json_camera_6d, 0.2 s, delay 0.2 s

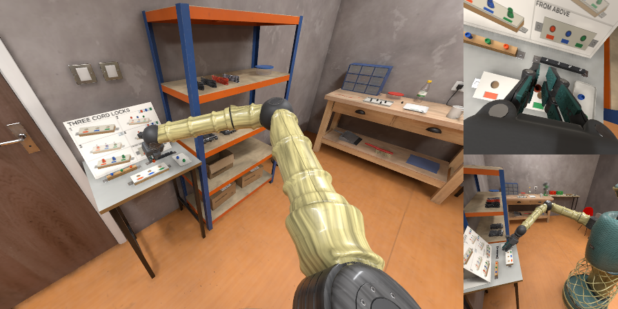R -411 8 899, -42 36 83, 75 -38 55, 15. Camera 606, 0 -82 -57
{"arm": {"position": [-0.411, 0.008, 0.899], "rotation": [-0.515, -0.850, 0.111, 0.746, -0.380, 0.546], "gripper": 0.015}}

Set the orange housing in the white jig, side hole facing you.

{"arm": {"position": [-0.453, 0.045, 0.861], "rotation": [-0.658, -0.752, -0.032, 0.516, -0.481, 0.709], "gripper": 0.010}}
